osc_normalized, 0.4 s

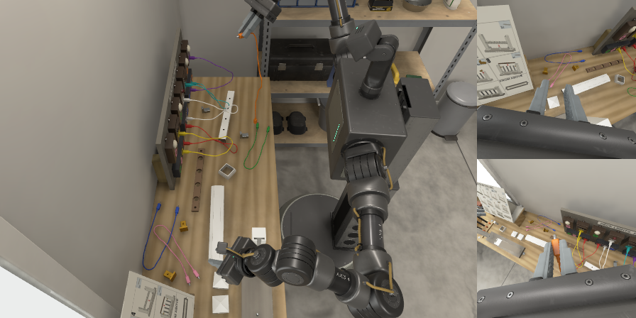R 469 -87 1447, 56 47 -68, 64 -77 0, 12. L 491 545 1176, 64 -30 -71, -42 -91 0, 26. Base. Camera 399 878 2101, 5 -58 -81, -100 -9 0

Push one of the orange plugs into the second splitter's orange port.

[0.000, 0.000, 0.000, 0.000, 0.000, 0.000, 1.00, 0.000, 0.000, 0.000, 0.000, 0.000, 0.000, 0.52, 0.000, 0.000, 0.000]
